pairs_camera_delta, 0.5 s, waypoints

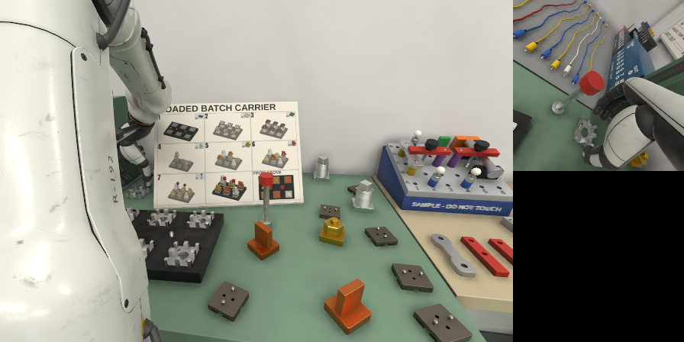R -368 29 726, 7 84 54, -95 -10 28, 67, tips 21 23 176, 34 110 178, 9 110 178, -14 57 94, -31 55 84. Base. Camera 1180, -1 -92 -40

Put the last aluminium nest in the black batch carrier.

position x=+0 y=+24 z=+7 rotation rx=+0.1 ry=+0.0 rz=+0.1 thumb thumb_x=+0 thumb_y=-1 thumb_z=+0 index index_x=+0 index_y=+0 index_z=+0 middle middle_x=+0 middle_y=+0 middle_z=+0 ring ring_x=+0 ring_y=+0 ring_z=-1 little little_x=+0 little_y=+0 little_z=+0 | base forward=+0 left=+0 turn_left=+0.0
